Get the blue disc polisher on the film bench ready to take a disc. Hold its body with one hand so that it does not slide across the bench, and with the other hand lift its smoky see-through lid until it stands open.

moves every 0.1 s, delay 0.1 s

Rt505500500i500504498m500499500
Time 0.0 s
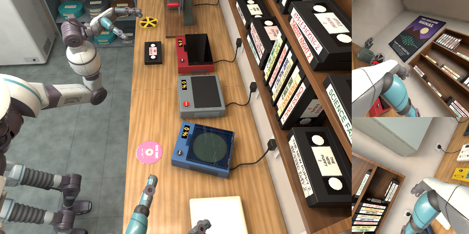C554 R501633288554512583575538446119t521486652i530630654m506630655e418719220 L454653481594508467467519408119t521513652i530370654m506370654e382769488

Rt517506501i501506498m500483501
R500500500t517518503m500482501
Rt513532504m498486502
Rt507534502m499482499
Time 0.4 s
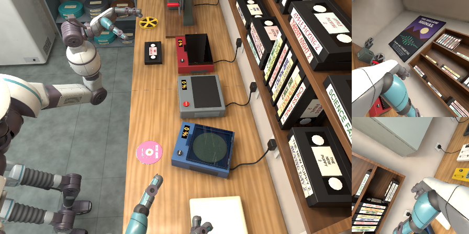C554 R501633289554512583575538446106t538498654i531635651m506614656e418719220 L454653481594508467467519408119t521513652i530370654m506370654e382769488

Rt504536498m500483498
Rt502535494m502483497
Rt501534490m502483496
Rt501533487m501484495
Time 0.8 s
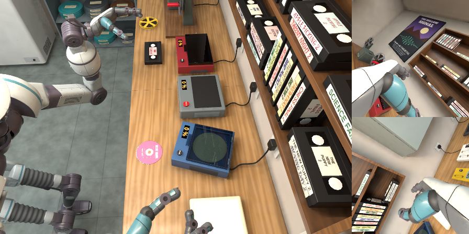C554 R501633289554512583575538446050t543544652i531636651m506594653e418719220 L454653481594508467467519408119t521513652i530370654m506370654e382769488

Rt501530483m500484494
Rt500528480m500485493
Rt500525477m500486492
Rt499522475m501486491
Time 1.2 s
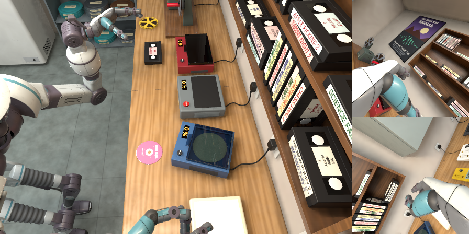C554 R501633289554512583575538446001t543583631i531636651m506573645e418719220 L454653481594508467467519408119t521513652i530370654m506370654e382769488

Rt499515482m501487491
R500503507497501499500t498507490m500488490 L505502497503502500500t500497501i500503501m500504500
R501507518492502499500t502502496m500489490 L513504491507504501500t500493501i500507501m500507500
R502512530487503499500m500489489 L521507487511506502500t500490501i500510501m500510500
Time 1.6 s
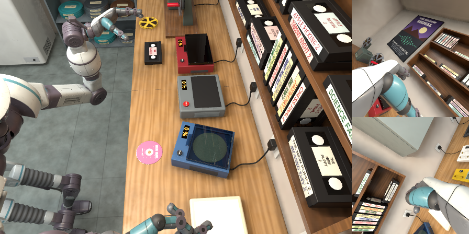C554 R501634290555514582575536444000t544601611i531636651m507556633e418719221 L456653480594509466465522409119t521512652i530372654m506372654e382769488

R502518538483503498500t503501497m500490489 L527509483515508502500t500489500i500510500m500510500
R501522542481503498500t499500498m500491488 L529511480516510502500t500490500i500509500m500511500
R500525543481502499500t496501499m500492488 L529512479516510502500t500490500i500510500m500511500
R499527542481500500500m500493488 L528513478516510502500t500490500i500510500m500511500
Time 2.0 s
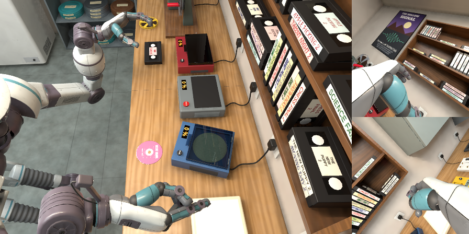C554 R502643307559533574573518434000t546601608i531636651m507543618e423715224 L467658472588521458453539421092t522498653i530386655m506386654e378769490

R499529542481498501500m500494487e515490514 L527514477516510502500t500489500i500510500m500511500
R499531542481497501500m500496489e515491515 L526515476517510502500t500489500i500510500m500511500
R498533541481496501500m500499491e515494516 L526516476517510502500t500490500i500511500m500511500
R497535541481495501500m500501494e515497518 L525517476516510503500t500491500i500509500m500505500
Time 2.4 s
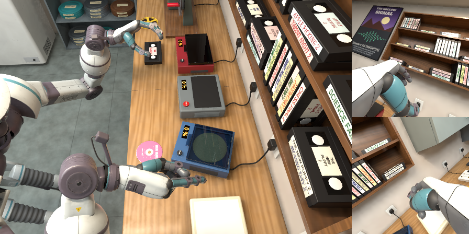C554 R502657324557553563574499433000t543601609i530636651m507536602e430711230 L479664461581536453441555441065t522485653i530399655m506400655e376765495

R497535539481494501500m500502495e514497518 L524517475516510503500t500498500i500504500m500505500
R496536538482493502500m500502495e513498517 L523518475516510503500t500498500i500503500
R495537536483492502500m500502495e511500516 L522519474516510504500t500501500m500501500
R495536534483491501500m500502495e510502516 L521521473516510504500t500494499i500506499m500501499
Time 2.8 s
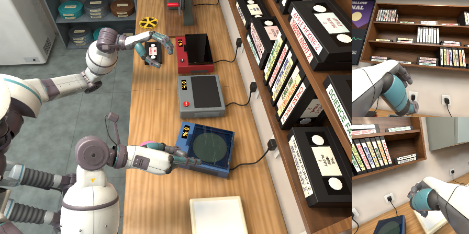C554 R500674341550570550580483443000t543601609i530636651m507538595e436710238 L489673450572551453431564465053t522480653i530406655m506406654e376758501

R496537533484490501500m500502495e508503513 L520522472516510504500t500499500i500500499m500501500
R496537531484489501500m500503496 L519523472516510504500t500498500i500501500
R495536529484488501500m500503496 L518524472516510504500i500497500
R494536528485488501500m500503496 L517526471516510505500
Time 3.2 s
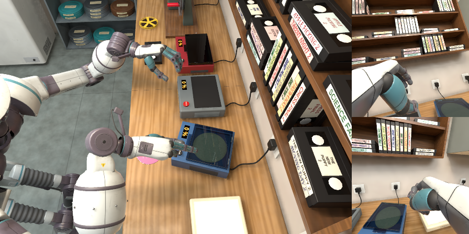C554 R498690354543582538588472461000t543601609i530636651m507542589e440711244 L497683439561567458424564491049t522477653i530408654m506407654e380750505

R495536526486488500500m500503496e504504509 L515527471516510505500i500499500
R495535524486487500500m500503496e503503506 L514528471515510505500
R495533523487486500500m500503497e503504507 L512530470515510505500
R494532522487486499500m500504497e502505505 L510532470515511506500
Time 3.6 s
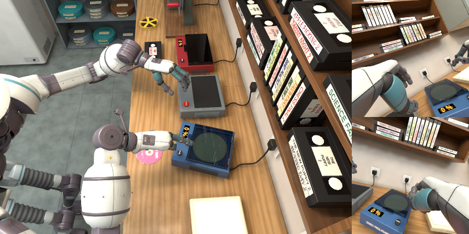C554 R495706365536589526593466485000t543601609i530636651m507546583e442712249 L503696426550580467420557517049t522477653i530407654m506407654e388744504

R494532520488486498500m500504497e501503505 L508533470515511506500
R494531518488486498500 L506534471514511507500
R494530516488485498500 L504536472514511507500
R495525514490487498500 L502532476512510506500
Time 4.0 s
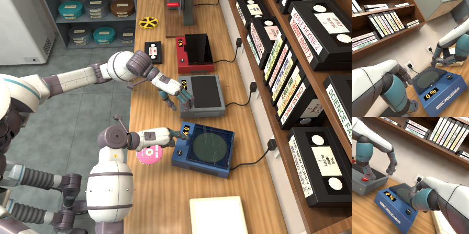C554 R492720373535593515592464512000t543601609i530636651m507550580e443714252 L506711414538590479420543542049t522477653i530407654m506407654e397741500

R497519510493490498500 L500525483508508505500
R498511506496493498500 L499515490505505503500
hold
L499501499500501500500
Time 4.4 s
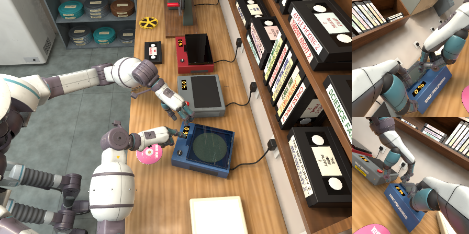C554 R491727377536593510589463528000t543601609i530636651m507550580e443716252 L506721408530594487423533554049t522477653i530407654m506407654e402741496

hold
R500501500
R498508502501500501500e499502500 L499507502
R496520504e498509501 L496518505500500501500
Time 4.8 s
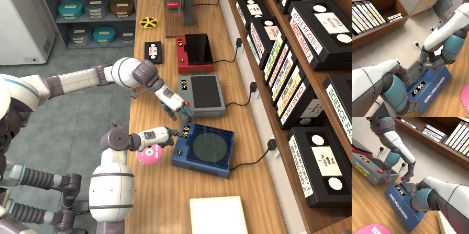C554 R491728377535593511589463528000t543601609i530636651m507550580e443716252 L506721408531594486423533555049t522477653i530407654m506407654e402741496

R496523505e497513502 L495521505
R498519503e497511501 L498517503
R500512500 L500512501
R500509499 L500508499
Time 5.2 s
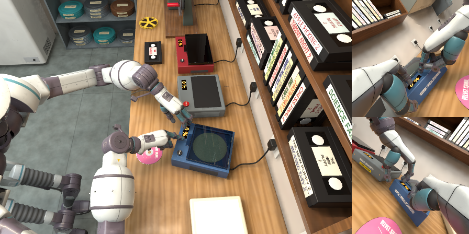C554 R490736379535593511589463528000t543601609i530636651m507550580e442720252 L505729409530595486423532555049t522477653i530407654m506407654e397744498

R500504500 L500504499
Ri500498501
Ri500497501 L500501501
Ri501495502
Ri502494503
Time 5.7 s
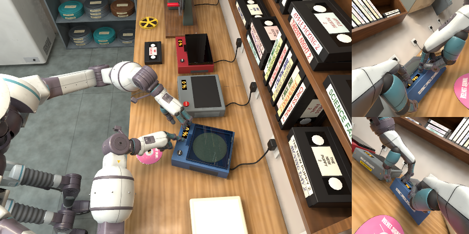C554 R490738379535593512589463527000t543601609i530637651m507550580e441722252 L504731409530594486423532555049t522477653i530407654m506407654e396745498

Ri502492503 L501502500
L501504500
Ri502493503 L500505500
hold
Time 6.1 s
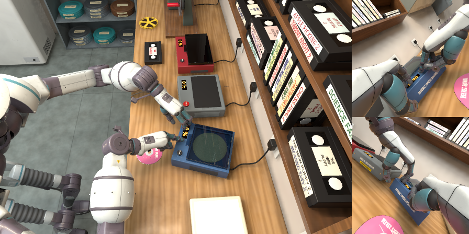C554 R490737378536593512589463527000t543600610i531634652m507550580e441722252 L505731409530594486423533555049t522477653i530407654m506407654e396745498

Ri501496501 L501504500
Ri501497501
Ri500498501 Li500502500
R503500500i500498501 L501505500
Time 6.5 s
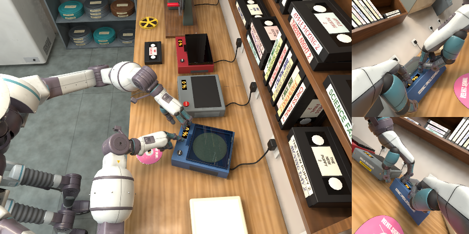C554 R490737378536593512589463527000t543601609i531635651m507550580e441722252 L504731409531594486423533555050t522477653i530406654m506406654e396745498

R508497498 L501506500
R513496497i500498501 L501507500
R516498496i500499500
R514497497500500499500i500501500 Li501503501m500501500
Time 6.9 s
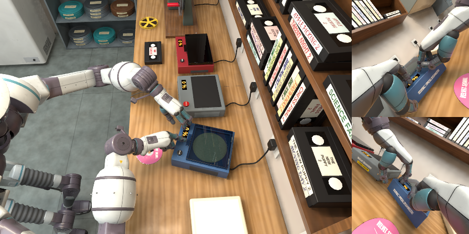C554 R493736378535593511589463528000t543600610i531632653m507550580e441721251 L504731409531594485423534554050t522477653i530406654m506406654e395745498

R511494497501501497500t499502497i499506498 L502507500
R508487498502501496500i499507497e500494497 Lm500502500
R509478498502501495500i499508496e501491495 Li500503500m500501500
R513469497502501494500i499507496e503487498 Lm500499500
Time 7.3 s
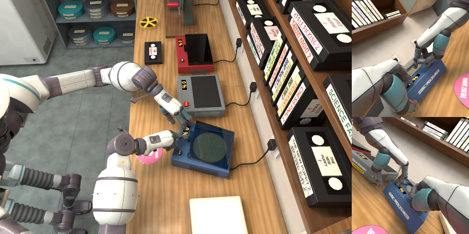C554 R497733377538592512587460527000t543600610i530635651m507550580e441720250 L504731409531594485423534554049t522477653i530406655m506407654e395745498

R518463495502501495500e503484497 Lm500499500
R525460493502500496500i500507496e503480497 Li500504499
R530459492502500497500e503479498
R534461491501501498500i501507496e504480500
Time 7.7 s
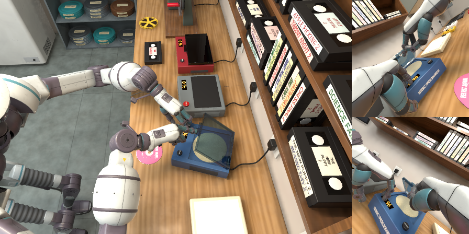C554 R505716375545588515584453526000t543600610i530637650m507550580e443713249 L504731409531594485423534554050t522477653i530406655m506407654e395746498

R539464490i502507497e504480501
R542470490i502504498e504483502
R544475489t500501498i502503499e503486502
R543482489i501499500e503490503
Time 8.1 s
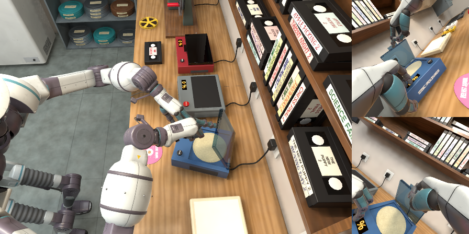C554 R522701370546588514584452526000t543601609i531639650m507550580e444704250 L504731409531594485423534554050t522477653i530406655m506407654e395746498

R541487489i500498501e502493502
R535493491i499494502
R529497493i497492503 Li500505499m500501500
R520500495i496493503
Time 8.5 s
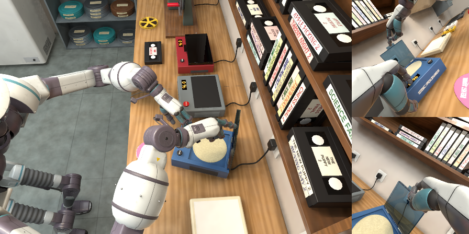C554 R537696366546588515584452525000t543601609i532636651m507550580e446700252 L504731409531594485423534554050t522477653i530406655m506407654e395746498

R512501497i496493503 Li500505500
R506501499 L501507500501500502500
Ri500499500
Ri503504499
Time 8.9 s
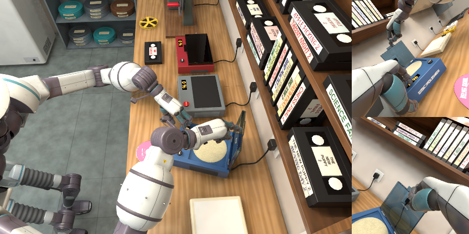C554 R543695365547587515583451525000t543599610i527629654m507550580e446700253 L504731409531594485423534554050t522477653i530407655m506407654e395746498

Ri505505498
Ri505504499 Li501505499
Ri505503499
Ri500501500
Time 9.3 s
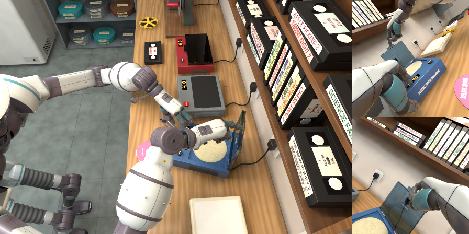C554 R543695365547587515583451525000t543600609i532635652m507550580e446700253 L504731409531594485423534554049t522477653i530407654m506407654e395746498

R502502500i497501499 Li500506500m500500501
Ri497499500
Ri497498501
hold
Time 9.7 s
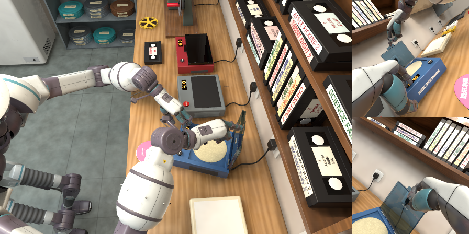C554 R543696365547587515583451525000t543600610i530636651m507550580e446700253 L504731409531594485423534554049t522477653i530407655m506407655e395746498

Ri499500500 L501508500
R500501499t496478523i500465504m500499525 L501505500t500502500i500504499m500498500
R491496497t486425544i501454501m499534568 L500496501t500506500i500499500m500494500
R479493493t483423539i501456499m499554568e494493487 L498484502t500509500i500495500m500489500
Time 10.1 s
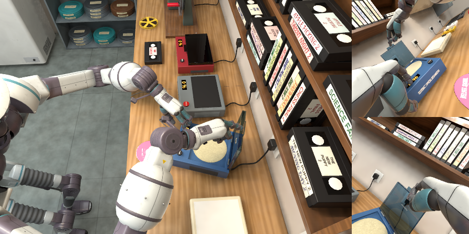C554 R542695365547587515583450525000t541589623i529618655m507547596e446700253 L504731409531594485423534554051t522478653i530407655m506406655e395746498

R466488489499500502500t485434519i500498499m499555541e491490481 L493470505t500511500i500488500m500489500
R455488486499500504500t489463502i500517502m499530508e489490479 L486462509t500511500i500486500m500490500
R451491486498499506500t494478500i500518502m500519502e488491478 L480461514t500511500i500486500m500491500
R451495485497499507500t497485500i500516501m500516501e488491479 L476465517t500511500i500488500m500490500
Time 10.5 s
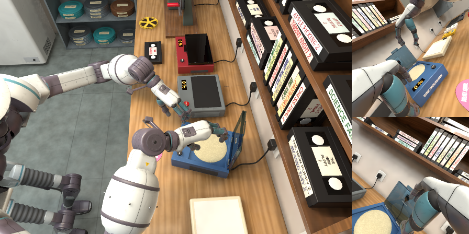C554 R526691360544589514585454526076t523509653i530606654m506605653e443697245 L500718413530594486423533554077t521491653i530394655m506393655e397740500

R453498486497500507500t499487500i500513500m500515501e489490482 L473471520t500511500i500489500m500489500
R456498487498500507500t500488500i500512500m500512500e490490485 L472477520t500511500i500489500m500489500
R465498490498500507500t500489499i500510499m500511500e493490490 L476485517t500511500m500489500
R477499493498500506500t500492499i500507499m500508500 L483492511t500510499i500493500m500490500
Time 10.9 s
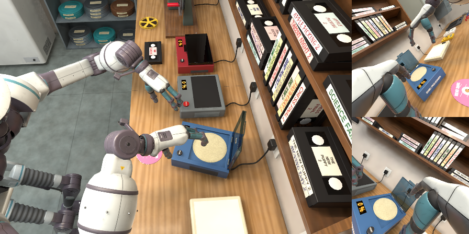C554 R506690354536592512588462528112t521492653i530624655m506624655e437694237 L489706421530594486423533555106t521505653i530378655m506379655e392732508

R490500497i500504499 L493498506t500507499i500493499m500493500
hold
R501500500
hold
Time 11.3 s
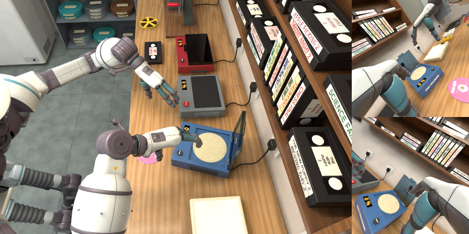C554 R502690352533594510590466528119t521486651i530630653m506630655e436692235 L486705423530594486423533555119t521513652i530371654m506370655e387731511

hold
hold
R500500500 L500500500
R500499500
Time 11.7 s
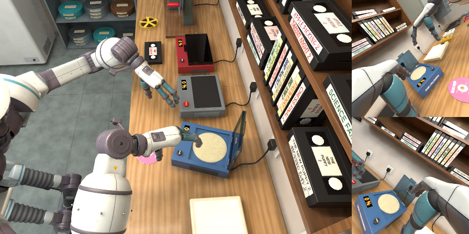C554 R501690352533594510590466528119t521486651i530630653m506630655e436692235 L485705423530594486423532555119t521514652i530372654m506370655e388731511

hold
hold
hold
hold
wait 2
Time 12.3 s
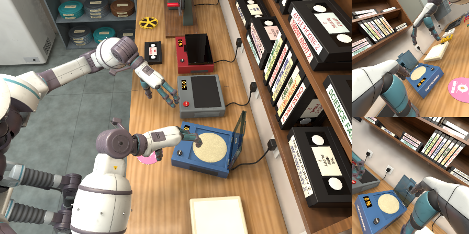C554 R501690352532594510590466528119t521486651i530630653m506630655e436692235 L485705423530594486423532555119t521514652i530372654m506370655e388731511

hold
hold
hold
hold
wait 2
